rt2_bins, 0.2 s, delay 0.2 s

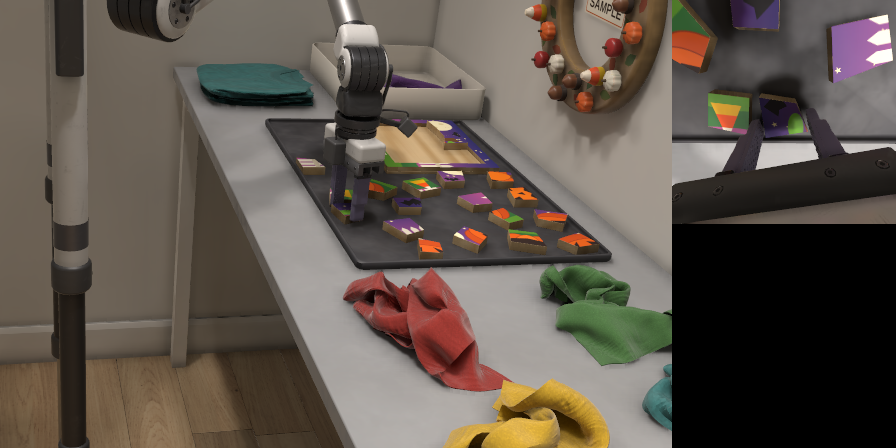R 544 -102 27, 0 0 -100, 24 -97 1, 52. Base. Camera 53 -1532 663, 29 87 -41, 96 -27 11

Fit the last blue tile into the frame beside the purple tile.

0 128 128 130 128 128 128 165 128 128 128
